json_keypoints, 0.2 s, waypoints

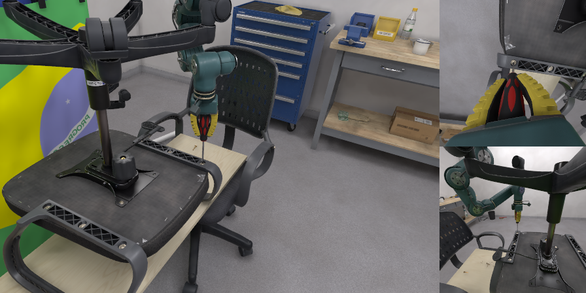R 114 -161 884, 0 7 -100, -91 -42 -3, 16. Base. Camera 529 -955 1425, -34 76 -55, 89 45 7
{"arm": {"points": [113.7, -168.8, 1003.9, 130.4, -153.3, 884.7, 97.8, -168.4, 883.6]}, "base": [0.0, 0.0, 0.000]}

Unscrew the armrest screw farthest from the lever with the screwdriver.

{"arm": {"points": [110.1, -166.8, 1007.5, 127.5, -159.0, 888.5, 104.3, -161.0, 887.3]}, "base": [0.0, -0.1, 0.000]}
